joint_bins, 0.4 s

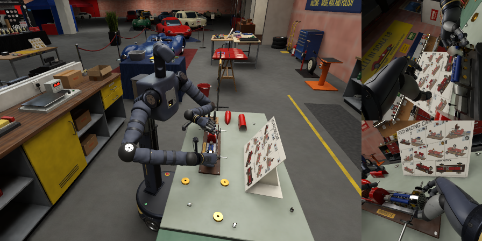R joints 35 67 -59 107 119 -28 3, 462 -168 104, -23 77 -59, 96 27 -2, 35, tips 15 12 125, 15 78 125, 6 45 62, -10 43 56, -22 42 51. L joints 43 22 -88 130 -37 -84 39, 442 -33 182, 81 9 -57, -48 65 -58, 44, tips 15 -6 125, 15 -87 126, 6 -43 74, -10 -40 66, -21 -40 59. Torso joints 759. Base. Camera 728 -1092 892, -39 78 -49, 90 43 -3

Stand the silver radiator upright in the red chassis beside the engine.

122 127 133 126 135 129 118 51 128 128 128 128 128 128 128 128 128 128 128 128 128 128 128 128 128 128 128 128 128 128 117 128 128 128 128 128 128 128 128 128 128 128 128 128 128 128 128 128 128 128
